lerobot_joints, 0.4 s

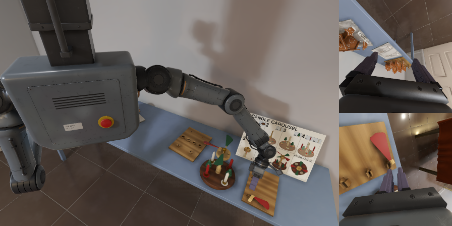R joints -28 74 -73 41 -19 52 32, -177 -713 876, -35 35 -87, -54 69 49, 16. L joints -16 4 2 134 -30 -83 32, 420 225 1064, 56 1 -83, 0 100 0, 94. Torso joints 592. Base. Camera -584 -103 1755, 77 -25 -59, -29 -96 4
{"right_j1.pos": -27.9, "right_j2.pos": 74.4, "right_j3.pos": -72.8, "right_j4.pos": 41.5, "right_j5.pos": -18.6, "right_j6.pos": 51.8, "right_j7.pos": 31.8, "right_grip.pos": 17, "left_j1.pos": -15.6, "left_j2.pos": 4.1, "left_j3.pos": 1.6, "left_j4.pos": 133.8, "left_j5.pos": -30.2, "left_j6.pos": -82.9, "left_j7.pos": 32.1, "left_grip.pos": 100, "t1.pos": 592.4, "forward.pos": 0.0, "left.pos": 0.0, "turn_left.pos": 0.0}

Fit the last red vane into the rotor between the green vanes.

{"right_j1.pos": -15.9, "right_j2.pos": 73.9, "right_j3.pos": -86.5, "right_j4.pos": 40.7, "right_j5.pos": -22.1, "right_j6.pos": 46.3, "right_j7.pos": 14.1, "right_grip.pos": 17, "left_j1.pos": -15.7, "left_j2.pos": 4.1, "left_j3.pos": 1.6, "left_j4.pos": 133.8, "left_j5.pos": -30.2, "left_j6.pos": -82.9, "left_j7.pos": 32.0, "left_grip.pos": 100, "t1.pos": 592.4, "forward.pos": 0.0, "left.pos": 0.0, "turn_left.pos": 0.0}
